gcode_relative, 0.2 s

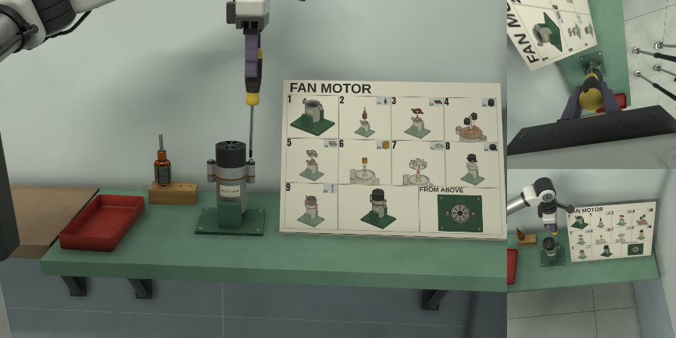R 696 -366 306, 0 1 -100, -100 5 0, 33. Camera -285 -422 472, 94 5 -34, 6 -100 0

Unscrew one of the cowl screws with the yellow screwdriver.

G91 G1 X-0.9 Y-0.3 Z-0.1 A0.0 B0.5 C-26.1 S23.6
